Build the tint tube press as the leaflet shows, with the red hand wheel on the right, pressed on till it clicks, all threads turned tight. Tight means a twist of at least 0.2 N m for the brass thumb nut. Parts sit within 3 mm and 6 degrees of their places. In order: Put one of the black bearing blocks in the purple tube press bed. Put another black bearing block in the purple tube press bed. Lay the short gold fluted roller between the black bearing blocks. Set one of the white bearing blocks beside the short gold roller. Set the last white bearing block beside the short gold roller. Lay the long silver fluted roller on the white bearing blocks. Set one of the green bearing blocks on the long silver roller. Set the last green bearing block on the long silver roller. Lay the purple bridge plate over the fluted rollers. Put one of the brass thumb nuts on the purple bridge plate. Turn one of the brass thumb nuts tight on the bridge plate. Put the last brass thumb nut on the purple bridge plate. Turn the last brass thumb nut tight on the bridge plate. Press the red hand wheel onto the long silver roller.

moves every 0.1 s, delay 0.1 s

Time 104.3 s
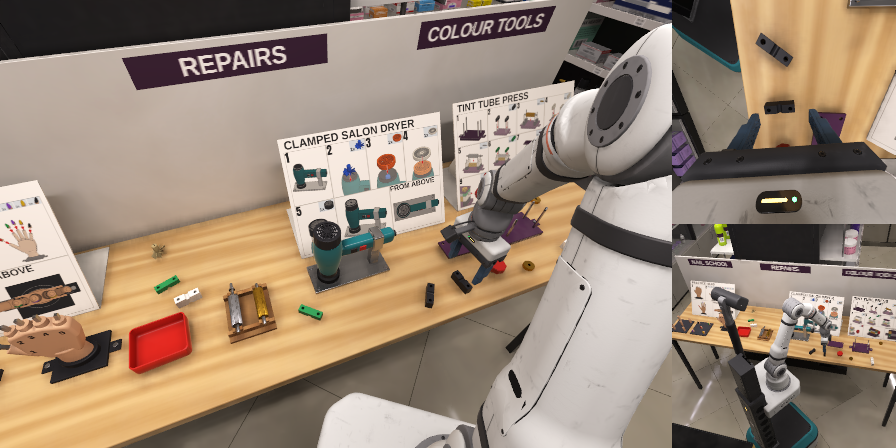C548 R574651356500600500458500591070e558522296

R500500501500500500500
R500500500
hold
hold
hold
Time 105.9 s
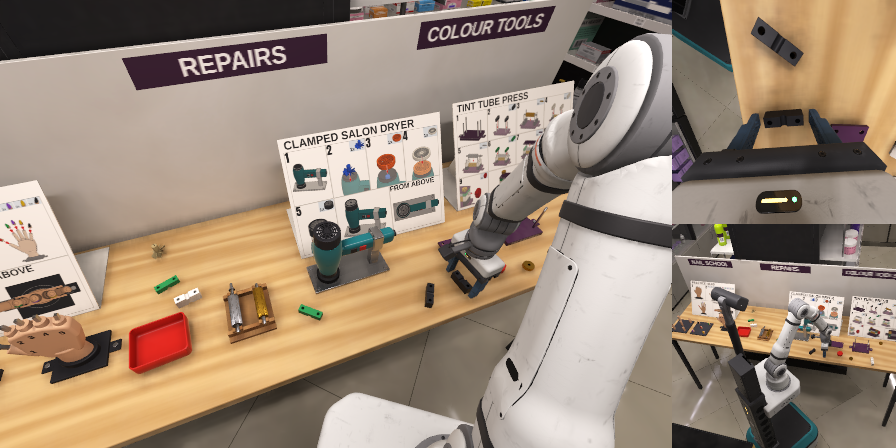C548 R576662354500600500458500591070e561527304

hold
hold
R500499500500500500472
hold
hold
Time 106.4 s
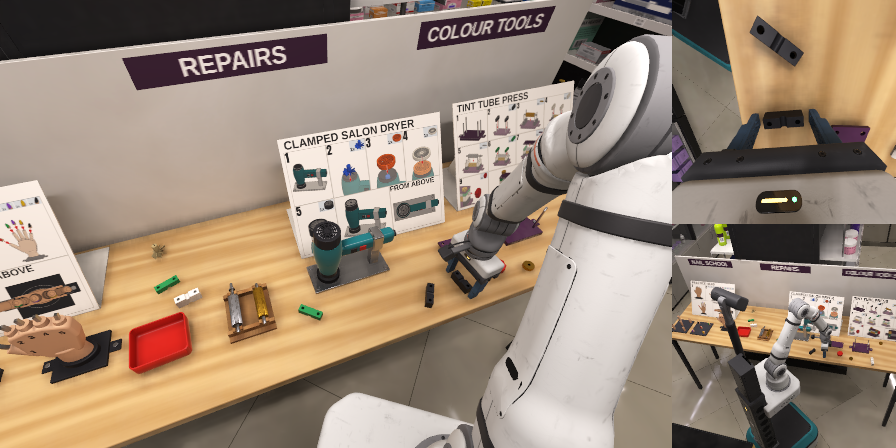C548 R576663354500600500458500591066e561527305

hold
hold
hold
R500496500
R500488500
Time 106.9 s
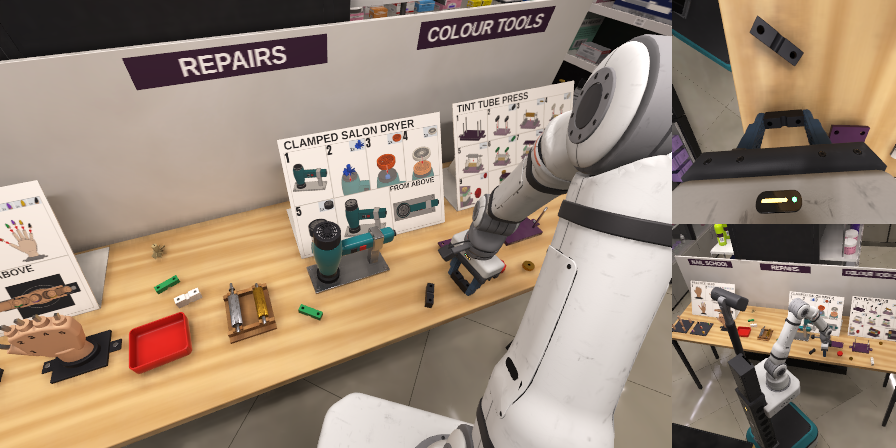C548 R576663354500600500458500591053e561527305

R503476503
R509463509
R520462520500501500500
R532470533500502500500
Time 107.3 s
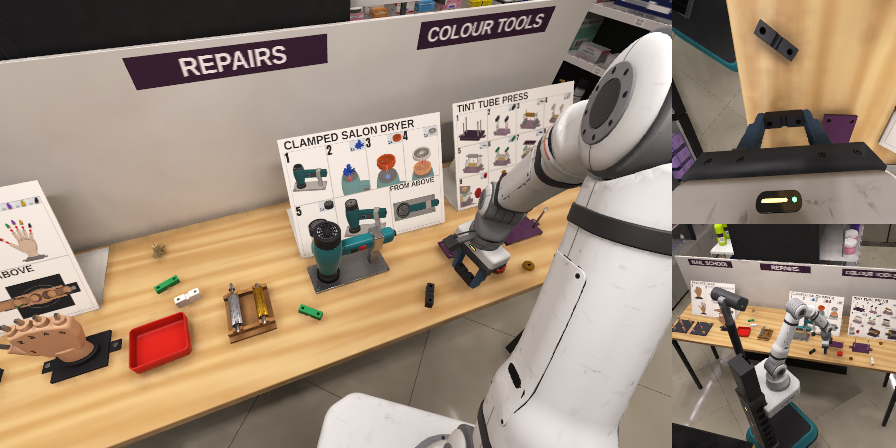C548 R577654356500600500458500591053e560524299

R540480542499503500500
R543484545
R543484544500502499500
R542483543501503499500
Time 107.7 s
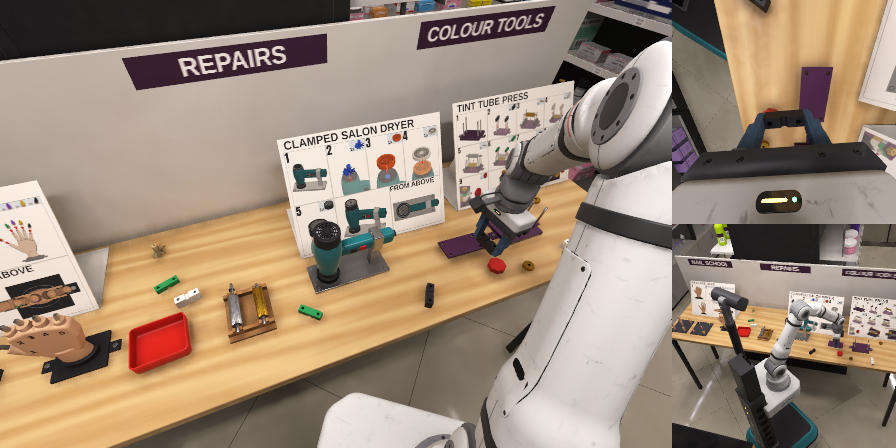C548 R592643371499600499461501592053e566528304

R541483542
R540484541501502500500
R533490534501502500500
R521501521
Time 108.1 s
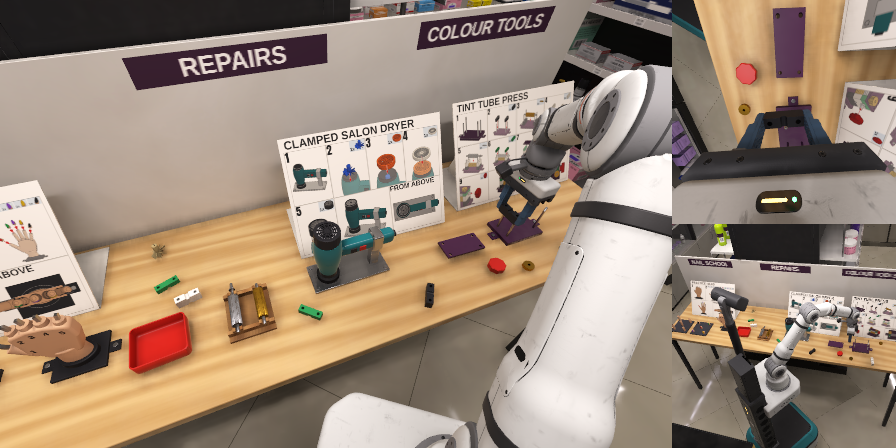C548 R607637386500600499463501593053e574537313

R509506510
R503504503
hold
hold
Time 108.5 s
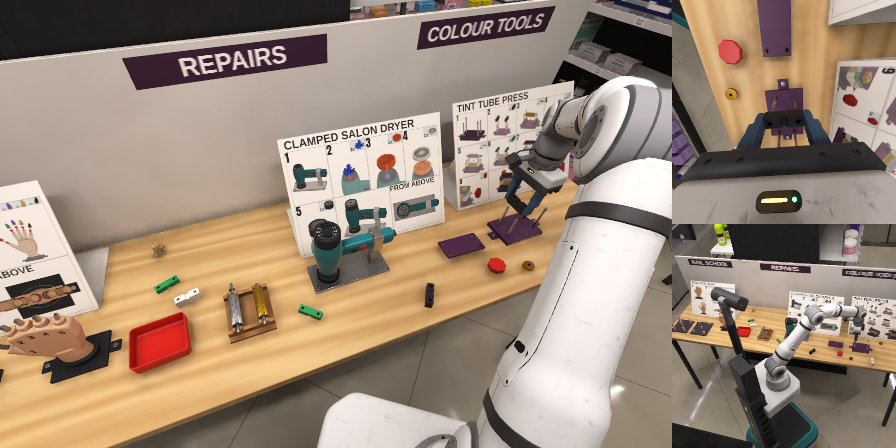C548 R615637395500600500465500594053e577542318

hold
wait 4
R500502500500501500500
R500504500
R500505500
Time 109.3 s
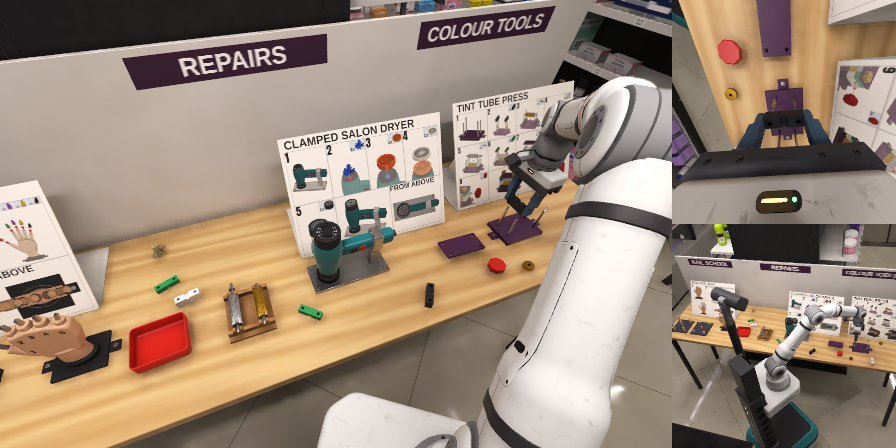C548 R615638395500600500466500594053e577542318

R500505500
R500505499
R500505499
R500505500
